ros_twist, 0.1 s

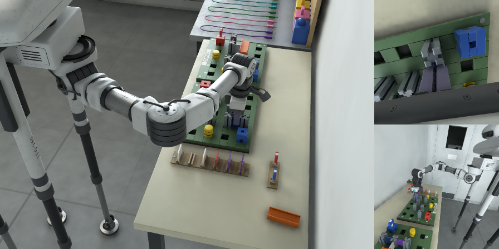R 705 156 872, 1 0 -100, -1 -100 0, 3. Base. Camera 760 -872 1807, -16 71 -69, 98 22 0

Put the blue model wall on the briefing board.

twist: {linear: {x: 0.000, y: 0.000, z: 0.000}, angular: {x: 0.00, y: 0.00, z: 0.00}}
gripper: {position: 0.015}
cmd_vel: {linear: {x: 0.000, y: 0.000}, angular: {z: 0.00}}
